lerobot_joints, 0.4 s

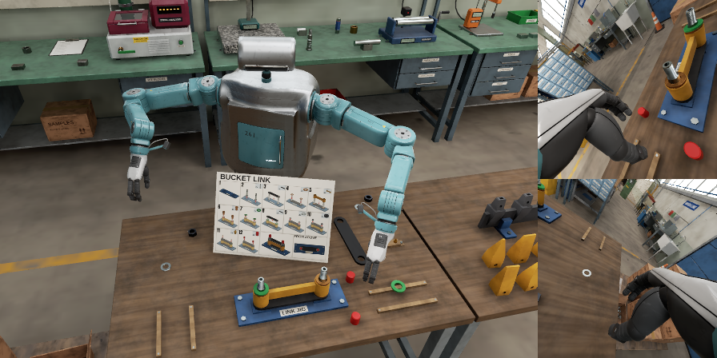R joints 76 69 -66 114 60 -68 42, 519 -317 201, 1 0 -100, 100 9 1, 57, tips 15 11 124, 24 83 126, 7 83 125. L joints 83 74 -84 80 83 -44 7, 553 508 140, 0 0 -100, -100 1 0, 61, tips 15 -9 125, 24 -85 126, 6 -85 126. Torso joints 305. Base. Camera 1408 439 1118, -75 -24 -62, -31 95 2
{"right_j1.pos": 76.3, "right_j2.pos": 68.6, "right_j3.pos": -66.5, "right_j4.pos": 114.3, "right_j5.pos": 60.3, "right_j6.pos": -67.8, "right_j7.pos": 42.3, "right_grip.pos": 59, "right_thumb_x.pos": 14.8, "right_thumb_y.pos": 10.6, "right_thumb_z.pos": 124.0, "right_index_x.pos": 23.6, "right_index_y.pos": 82.6, "right_index_z.pos": 125.8, "right_middle_x.pos": 6.7, "right_middle_y.pos": 82.7, "right_middle_z.pos": 124.9, "left_j1.pos": 82.7, "left_j2.pos": 74.2, "left_j3.pos": -84.3, "left_j4.pos": 80.0, "left_j5.pos": 82.9, "left_j6.pos": -44.3, "left_j7.pos": 7.5, "left_grip.pos": 64, "left_thumb_x.pos": 15.4, "left_thumb_y.pos": -8.5, "left_thumb_z.pos": 124.7, "left_index_x.pos": 24.3, "left_index_y.pos": -84.9, "left_index_z.pos": 125.7, "left_middle_x.pos": 6.3, "left_middle_y.pos": -85.2, "left_middle_z.pos": 125.7, "t1.pos": 305.1, "forward.pos": 0.0, "left.pos": 0.0, "turn_left.pos": 0.0}

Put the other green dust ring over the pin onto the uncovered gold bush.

{"right_j1.pos": 76.2, "right_j2.pos": 68.5, "right_j3.pos": -66.6, "right_j4.pos": 114.3, "right_j5.pos": 60.2, "right_j6.pos": -67.7, "right_j7.pos": 42.4, "right_grip.pos": 59, "right_thumb_x.pos": 14.8, "right_thumb_y.pos": 10.3, "right_thumb_z.pos": 124.1, "right_index_x.pos": 23.6, "right_index_y.pos": 82.8, "right_index_z.pos": 125.8, "right_middle_x.pos": 6.6, "right_middle_y.pos": 83.4, "right_middle_z.pos": 125.6, "left_j1.pos": 75.4, "left_j2.pos": 77.3, "left_j3.pos": -86.5, "left_j4.pos": 66.5, "left_j5.pos": 106.0, "left_j6.pos": -36.2, "left_j7.pos": -20.9, "left_grip.pos": 64, "left_thumb_x.pos": 15.4, "left_thumb_y.pos": -8.2, "left_thumb_z.pos": 124.7, "left_index_x.pos": 24.2, "left_index_y.pos": -84.3, "left_index_z.pos": 125.7, "left_middle_x.pos": 6.2, "left_middle_y.pos": -85.4, "left_middle_z.pos": 125.7, "t1.pos": 305.8, "forward.pos": 0.0, "left.pos": 0.0, "turn_left.pos": 0.0}
